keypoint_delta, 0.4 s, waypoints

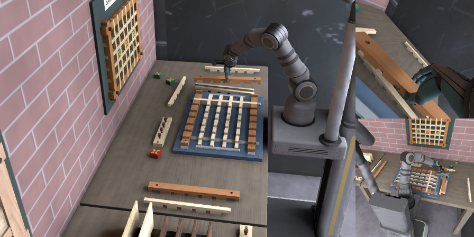R 232 999 1941, -1 100 1, 16 -1 99, 28, tips 13 19 105, 18 59 105, 3 59 105. Base. Camera 1072, -1 54 84, 100 2 0

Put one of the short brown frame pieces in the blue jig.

R489510419503499513499500484t500504499i500498499m500499500 B500501500
